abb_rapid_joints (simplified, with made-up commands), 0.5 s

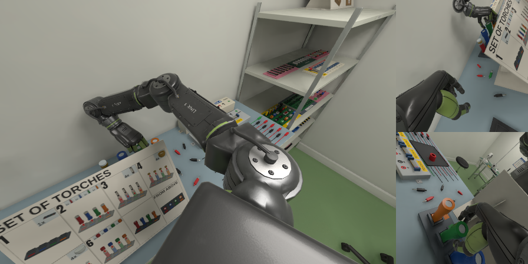R joints 93 28 -115 56 -63 108 19, 491 -282 126, -1 -1 -100, -99 -10 1, 46, tips 13 16 124, 25 78 125, 6 76 125, -9 40 61, -21 40 54. L joints 98 49 -98 84 114 -56 -31, 557 195 231, 0 0 -100, -50 87 0, 13, tips 15 -27 124, 15 -66 125, 7 -44 74, -10 -40 66, -21 -39 60. Torso joints 464. Base. Head -59 44. Camera 67 -70 617, 37 -62 -70, -86 -51 0
T_ROB_R: MoveAbsJ [92.6,28.3,-114.7,55.6,-62.8,107.9,18.8], v10, fine, tool0;
T_ROB_R: g_MoveTo 45.6;
T_ROB_R: Set_thumb [12.8,16.3,123.9];
T_ROB_R: Set_index [24.7,77.7,125.3];
T_ROB_R: Set_middle [6.1,76.1,124.6];
T_ROB_R: Set_ring [-9.5,40.1,60.5];
T_ROB_R: Set_little [-21.5,39.5,53.7];
T_ROB_L: MoveAbsJ [98.5,48.8,-98.2,84.3,113.6,-55.6,-30.7], v10, fine, tool0;
T_ROB_L: g_MoveTo 12.8;
T_ROB_L: Set_thumb [15.1,-27.1,124.4];
T_ROB_L: Set_index [15.2,-66.2,125.5];
T_ROB_L: Set_middle [6.6,-43.6,74.3];
T_ROB_L: Set_ring [-9.9,-39.8,65.7];
T_ROB_L: Set_little [-21.2,-39.1,59.7];
Set_torso [464.3];
Set_base [0.0,0.0,0.0];
Set_head [-59.1,44.1];

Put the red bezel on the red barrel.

T_ROB_R: MoveAbsJ [96.9,28.3,-115.9,63.4,-67.5,109.9,10.6], v80, fine, tool0;
T_ROB_R: g_MoveTo 44.3;
T_ROB_R: Set_thumb [15.1,17.7,123.9];
T_ROB_R: Set_index [23.5,76.4,125.3];
T_ROB_R: Set_middle [6.3,76.0,124.5];
T_ROB_R: Set_ring [-9.5,39.9,65.7];
T_ROB_R: Set_little [-21.2,39.2,58.7];
T_ROB_L: MoveAbsJ [98.6,48.8,-98.2,84.2,113.6,-55.6,-30.7], v10, fine, tool0;
T_ROB_L: g_MoveTo 12.5;
T_ROB_L: Set_thumb [15.5,-27.3,124.4];
T_ROB_L: Set_index [14.7,-65.7,125.3];
T_ROB_L: Set_middle [6.5,-43.7,74.3];
T_ROB_L: Set_ring [-10.0,-39.9,65.7];
T_ROB_L: Set_little [-20.9,-39.0,59.7];
Set_head [-59.0,44.1];
